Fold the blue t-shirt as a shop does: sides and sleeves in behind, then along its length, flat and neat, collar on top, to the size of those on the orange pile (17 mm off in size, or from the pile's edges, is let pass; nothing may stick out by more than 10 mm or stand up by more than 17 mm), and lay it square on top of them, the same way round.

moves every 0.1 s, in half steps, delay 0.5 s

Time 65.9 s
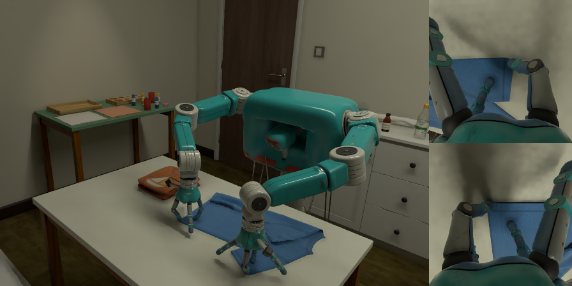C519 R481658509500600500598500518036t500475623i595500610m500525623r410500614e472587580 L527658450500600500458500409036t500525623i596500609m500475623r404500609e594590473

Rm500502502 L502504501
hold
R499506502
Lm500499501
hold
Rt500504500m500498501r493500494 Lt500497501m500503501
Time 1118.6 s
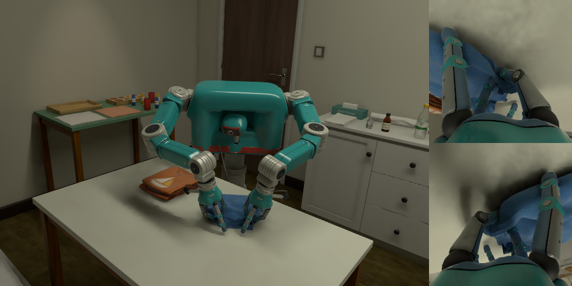C519 R504657512523597509590475537003t500496622i579500621m500513622r423500621e445604563 L535658509478597512583525451002t500503623i582500620m500487622r422500621e594597557

R501482502497488497500 L501484502500500508500
R501482502495488496500 L501482502500500508500
R501482502493484496500 L501482502500500508500
R499482502491480493500 L501482504498502508500
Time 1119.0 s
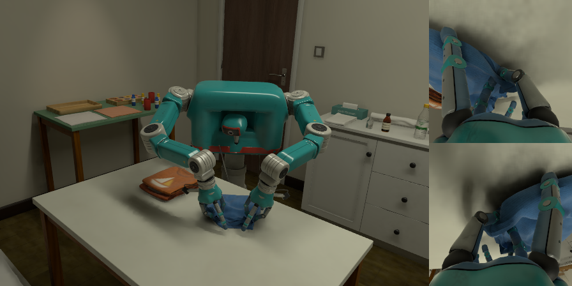C519 R504656512524597509587474543003t500496622i579500621m500513622r424500622e444604563 L535656509474596513583529452002t500503623i582500619m500487622r424500622e597597557

R501482504491478493500 L501482504498502506500
R501482504491478493500 L501482502496502505500
R501482504490476493500 L501482502496504505500
R501482504489476495500 L501482504496504505500
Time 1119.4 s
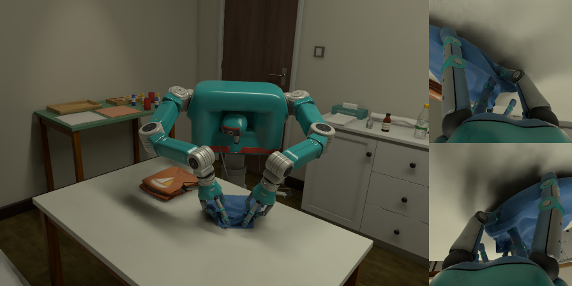C519 R504653512526596507582474552003t500496622i579500621m500513622r424500622e442603563 L535653509468594513581534452002t500503623i582500619m500487622r425500622e600597557

R501484504491478495500 L501484504496502505500
R503484505491480493500 L501484504498502506500
R501486504491482493500m500470479 L501486504499502504500
R499488504493484496500 L501488504497502503500
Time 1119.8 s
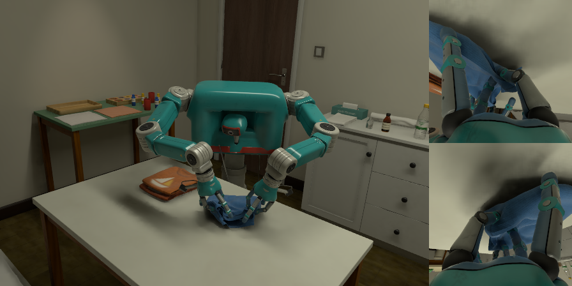C519 R505649512530595505570474566002t500496622i579500621m500513622r424500622e440602563 L536649510464593512578537450002t500503623i582500619m500487622r425500622e604596557

R501490504494488498500 L501490502
R501490502496492499500 L501492502499502502500
R499494502499494498500 L499492504
R499496502
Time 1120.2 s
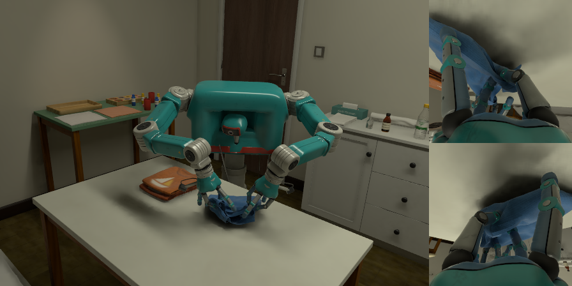C519 R505646513534594503557477579002t500496622i579500621m500512622r424500622e437602564 L536646510461591511576539447002t500503623i583500619m500487622r425500622e607595557

R501498502500500500500
L500498500
hold
R499496502
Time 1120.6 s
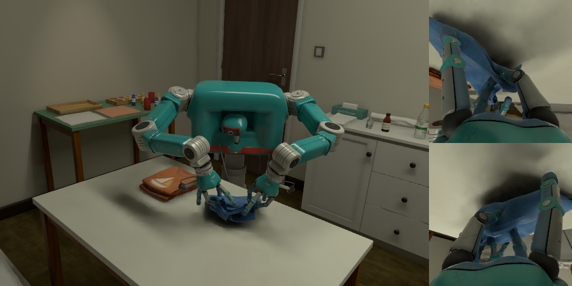C519 R505644513535594502550479584002t500496622i579500621m500512622r424500622e436602564 L536645511459591510574540446002t500503623i583500619m500487622r425500622e608595557

hold
hold
R499494502498498499500 L499494504
R501492502498496499500 L501492504498502501500
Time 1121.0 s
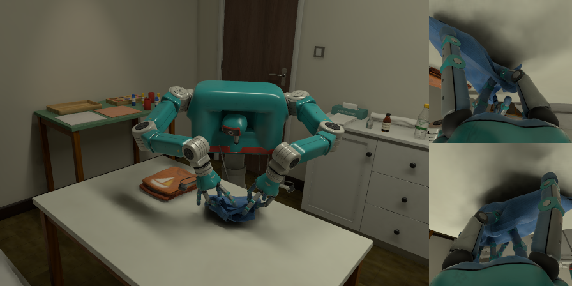C519 R505644513536593503550479584002t500496622i579500621m500512622r424500622e436602564 L536645510459591511574540446002t500503623i583500619m500487622r425500622e608595557

R501490504496492501500 L501490504
R502486507494490500500 L501488504498502501500
R500484506494488500500 L500484506496504501500
R500482506492484500500 L502482507496506501500
R502480509492482500500 L502480509498506501500
R503478511490482499500 L501478511495504503500
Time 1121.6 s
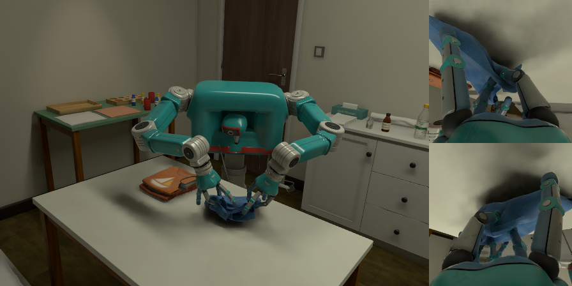C519 R505644513536593503548479585002t500496622i579500621m500512622r424500622e436602564 L536644511459591510574539445002t500503623i583500619m500487622r425500622e609595557

R503476513490482499500 L501478511495504503500
R503476513490482499500 L503478511496506501500
R503478511490482499500 L501478513496506501500
R503478511492482500500 L501478513495506503500
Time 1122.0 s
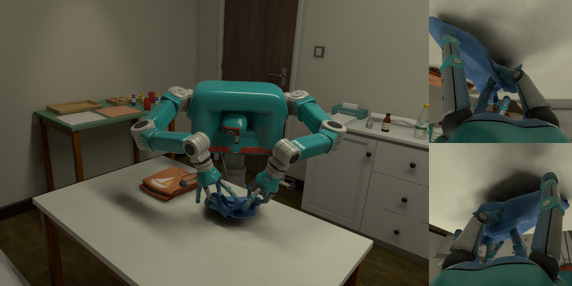C519 R505641514535594501540484590002t500496622i579500621m500512622r424500622e434601564 L536641512459591509572538442002t500503623i583500619m500487622r425500622e610594557

R503476513492480500500 L501476513495506503500
R502476515490480499500 L501476513495506503500
R502478515492486498500 L500478515496508501500
R502478515496492499500 L502478515494510500500
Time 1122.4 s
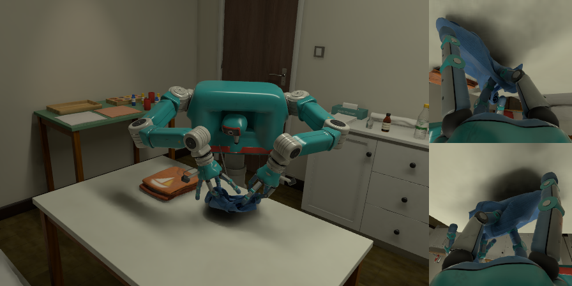C519 R506637516536593499527491596002t500496622i579500621m500512622r424500622e432599565 L536637514458590508569538438002t500503623i583500619m500487622r425500622e613592558

R503478518498494501500e494486500 L502476515494512500500
R503476518498494501500e494484500 L501476517493512502500
R501478517498494499500 L501476519493512502500
R503478519496494499500 L503478519494514500500
